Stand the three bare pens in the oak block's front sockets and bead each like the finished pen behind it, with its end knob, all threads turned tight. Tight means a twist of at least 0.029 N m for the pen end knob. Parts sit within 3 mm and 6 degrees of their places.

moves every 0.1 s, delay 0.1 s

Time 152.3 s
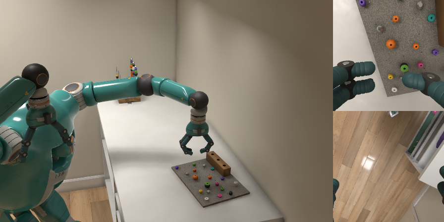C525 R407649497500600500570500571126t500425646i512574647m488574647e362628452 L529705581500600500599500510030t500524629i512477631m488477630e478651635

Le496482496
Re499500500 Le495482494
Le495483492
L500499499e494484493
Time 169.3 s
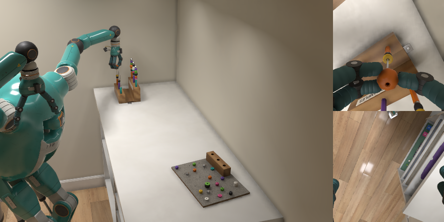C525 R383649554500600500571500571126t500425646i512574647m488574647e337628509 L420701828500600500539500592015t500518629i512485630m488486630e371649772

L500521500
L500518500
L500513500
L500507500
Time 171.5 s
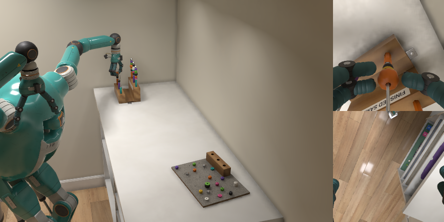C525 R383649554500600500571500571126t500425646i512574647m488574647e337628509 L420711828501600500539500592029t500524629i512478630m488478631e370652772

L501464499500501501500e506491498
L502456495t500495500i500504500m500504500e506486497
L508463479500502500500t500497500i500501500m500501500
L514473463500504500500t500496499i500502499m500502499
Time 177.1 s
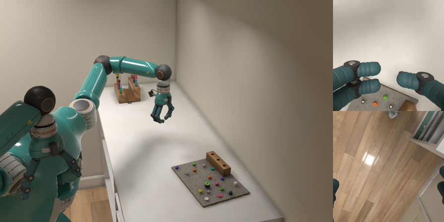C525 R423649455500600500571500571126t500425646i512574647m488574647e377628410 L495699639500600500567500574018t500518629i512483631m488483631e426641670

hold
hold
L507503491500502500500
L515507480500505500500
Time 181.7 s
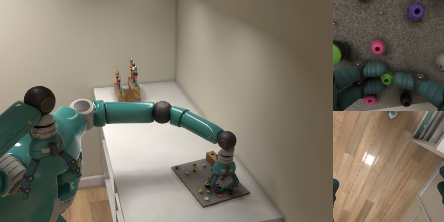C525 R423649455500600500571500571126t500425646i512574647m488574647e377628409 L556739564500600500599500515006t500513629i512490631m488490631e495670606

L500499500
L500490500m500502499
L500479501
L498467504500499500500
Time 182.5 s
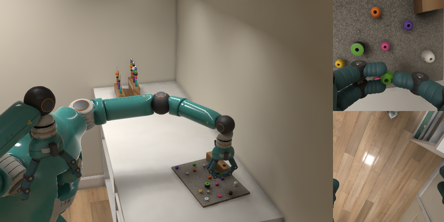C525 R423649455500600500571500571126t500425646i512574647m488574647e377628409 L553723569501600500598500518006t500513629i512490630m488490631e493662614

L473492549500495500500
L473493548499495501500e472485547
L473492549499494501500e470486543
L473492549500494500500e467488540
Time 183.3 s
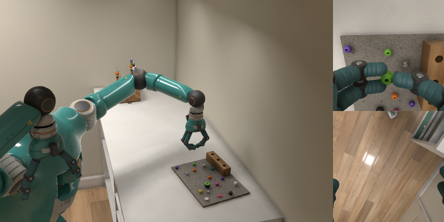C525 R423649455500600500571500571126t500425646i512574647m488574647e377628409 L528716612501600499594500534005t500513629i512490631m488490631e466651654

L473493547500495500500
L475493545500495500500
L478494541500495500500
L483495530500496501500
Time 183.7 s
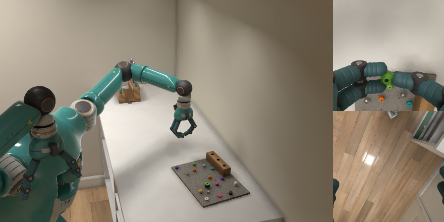C525 R423649455500600500571500571126t500425646i512574647m488574647e377628409 L516713632501600498591500541005t500513629i512490631m488490631e448646664

L488497520500498501500
L494499510
hold
hold
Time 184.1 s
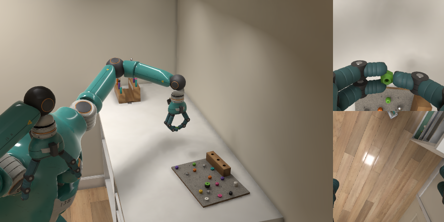C525 R423649455500600500571500571126t500425646i512574647m488574647e377628409 L511711642500600498590500544005t500513629i512490631m488490631e440643666

hold
hold
hold
L501500500
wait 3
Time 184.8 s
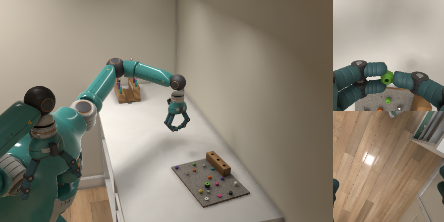C525 R423649455500600500571500571126t500425646i512574647m488574647e377628409 L511711642500600498590501544005t500513629i512490631m488490631e440643666

hold
B498503500
B494507500
B491511500
B488515500
B485519500
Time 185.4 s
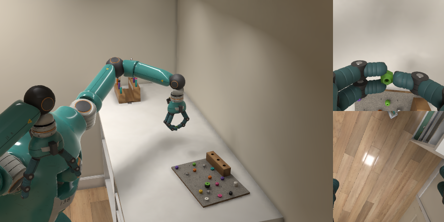C525 R422649458500600500571500571126t500425646i512574647m488574647e376628412 L510711645500600498590501544005t500513629i512490631m488490631e439643669

B483522500
B480524500
B478527500
B476530500
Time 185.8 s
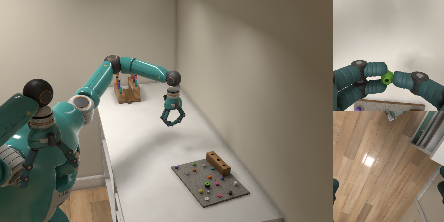C525 R418649469500600500571500571126t500425646i512574647m488574647e372628424 L506712656500600498590501544005t500513629i512490631m488490631e435643680

B474532500
L500500501 B473534499
B472535499
B471537500
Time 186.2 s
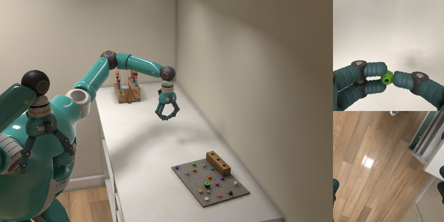C525 R411649486500600500571500571126t500425646i512574647m488574647e365628440 L499711673500600498590501544005t500513629i512490631m488490631e428643697

B470538500
B469538500
B469538500
B469538500
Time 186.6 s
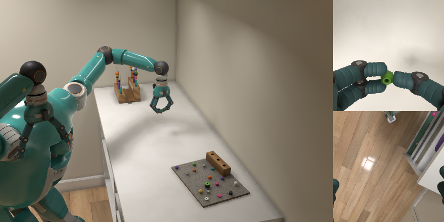C525 R403649505500600500571500571126t500425646i512574647m488574647e357628460 L491711692500600498590501544005t500513629i512490631m488490631e421643716

B470537500
B471536500
B472535500
B474533499
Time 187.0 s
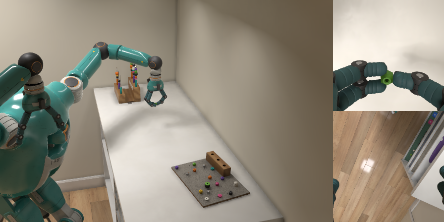C525 R395649525500600500571500571126t500425646i512574647m488574647e349628479 L483711712500600498590501544005t500513629i512490631m488490631e413643736

B475531499
B477529500
B479527500
B481524500
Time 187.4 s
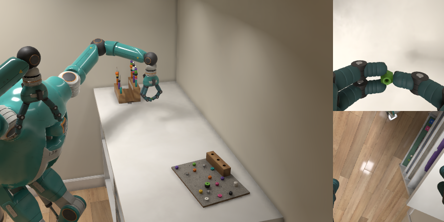C525 R388649541500600500571500571126t500425646i512574647m488574647e342628496 L477711728500600498590501544005t500513629i512490631m488490631e406643752

B484520500
B487516500
B489513500
B492510500
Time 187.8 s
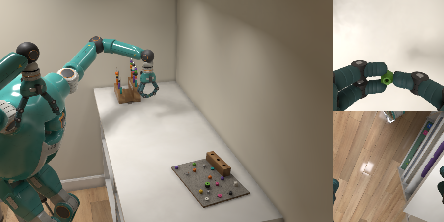C525 R384649553500600500571500571126t500425646i512574647m488574647e338628507 L473711739500600498590501544005t500513629i512490631m488490631e402643763

B495506500
hold
hold
hold
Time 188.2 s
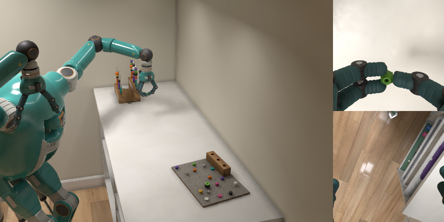C525 R383649556500600500571500571126t500425646i512574647m488574647e337628510 L471711743500600498590501544005t500513629i512490631m488490631e401643767

hold
hold
hold
hold
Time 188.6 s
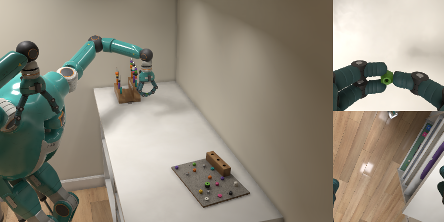C525 R383649556500600500571500571126t500425646i512574647m488574647e337628510 L471711742500600498590501544005t500513629i512490631m488490631e401643767

L493495507500498500500
L484489515500495500500
L475482523500493500500i500502499m500503497
L469478529499491500500
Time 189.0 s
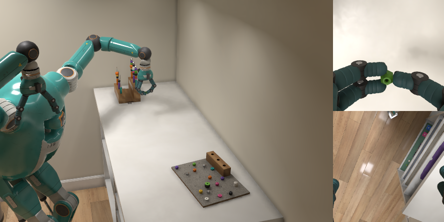C525 R383649556500600500571500571126t500425646i512574647m488574647e337628510 L468709746500600498588500547005t500513629i512490631m488490631e396642768

L466476532499490500500
L465476533499490500500e459493502
L464475534499490500500e460494500
L463475535499490501500e463495498
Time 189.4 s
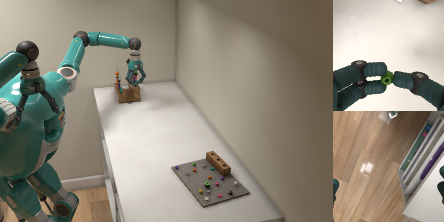C525 R383649556500600500571500571126t500425646i512574647m488574647e337628510 L454699759501600497580501559005t500513629i512490631m488491630e379637769

L464476536500489501500e467496496
L467479536500489501500e471497496
L474486533500491501500m500502499e480499497
L480494531499492501500e488511503
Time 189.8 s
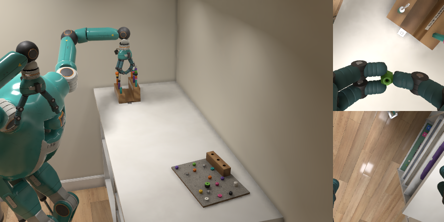C525 R383649556500600500571500571126t500425646i512574647m488574647e337628510 L438689774501600497570502572005t500513629i512490631m488491630e363635767

L484497530499493500500e494531511
L485501536500492500500e498536512
L485508545500490501500e502520506
L486511551500489501500e505499501
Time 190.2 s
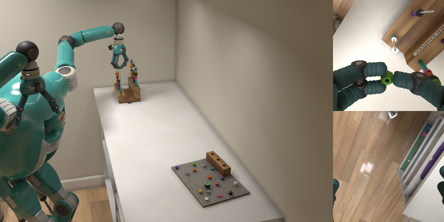C525 R383649556500600500571500571126t500425646i512574647m488574647e337628510 L430687789502600496561502579005t500513629i512490631m488490630e360645770

L487511552500490501500
L488510549500491500500
L489510545500491500500
L492508536500492500500
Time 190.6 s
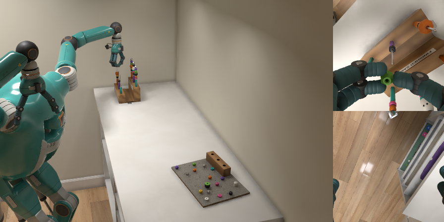C525 R383649556500600500571500571126t500425646i512574647m488574647e337628510 L424692811501600494548504588005t500513629i512490631m488490630e364645771

L495506525501495500500
L498503514501498500500
L499501505501499500500
hold
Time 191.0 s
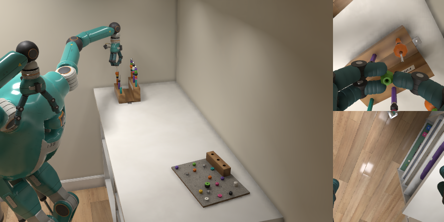C525 R383649556500600500571500571126t500425646i512574647m488574647e337628510 L421694823501600494540505591005t500513629i512490631m488490630e370646772

L500500500t500497498i500503499m500502500
hold
L500500504502500501500
L499501509505500503500
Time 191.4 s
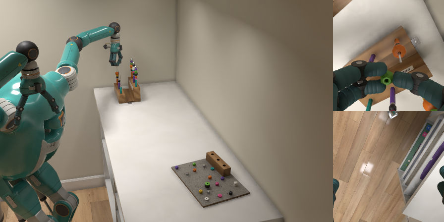C525 R383649556500600500571500571126t500425646i512574647m488574647e337628510 L421694823502600495540504592005t500513629i512490631m488490631e370646772

L499502511506500504500
L500503510505500503500
L500505507
L499506503
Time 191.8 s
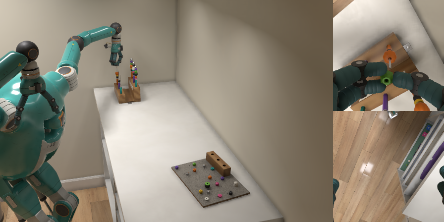C525 R383649556500600500571500571126t500425646i512574647m488574647e337628510 L421695827497600502540499592005t500512629i512490631m488490631e372645772

L500506500501500500500
L500506500
L500506500e499505502
L500506500
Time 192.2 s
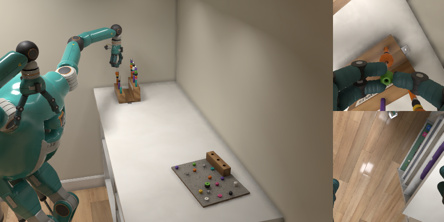C525 R383649556500600500571500571126t500425646i512574647m488574647e337628510 L420698828497600503540498592005t500512629i512490631m488490631e371646772

L500504500
L500502500
hold
hold
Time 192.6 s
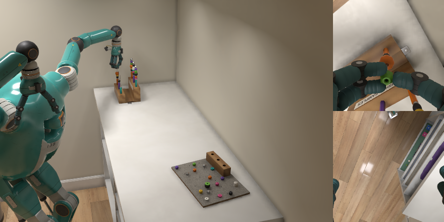C525 R383649556500600500571500571126t500425646i512574647m488574647e337628510 L420700828497600503540498592005t500512629i512490631m488490631e371647772

L500507500
L500515500
L500516500
L500513500
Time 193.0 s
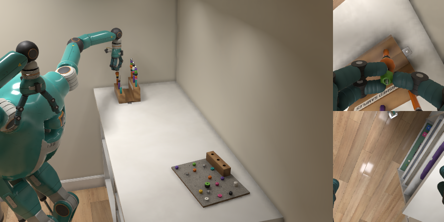C525 R383649556500600500571500571126t500425646i512574647m488574647e337628510 L421704828497600503540498592005t500512629i512490631m488490631e371648772

L500508500
hold
hold
Lt500498499i500502498
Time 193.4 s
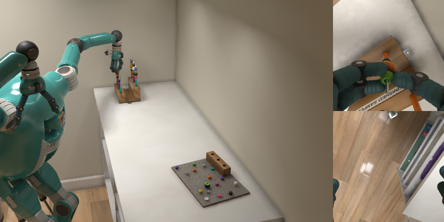C525 R383649556500600500571500571126t500425646i512574647m488574647e337628510 L421707828497600503540498592005t500512629i512490631m488490631e370649773

Lt500499500i500501500m500501500
Lt500501500i500499500m500499500
Lt500502500i500498500m500498500
Lt500503500i500496500m500496500
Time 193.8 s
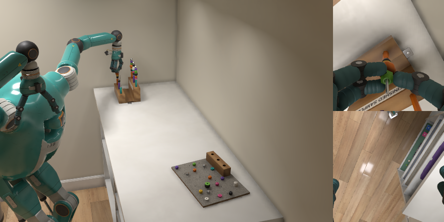C525 R383649556500600500571500571126t500425646i512574647m488574647e337628510 L421707828497600503540498592007t500514630i512490631m488489631e370649773

Lt500504500i500495500m500495500
Lt500504500i500494500m500495500
Lt500502500i500496500
Li500498500
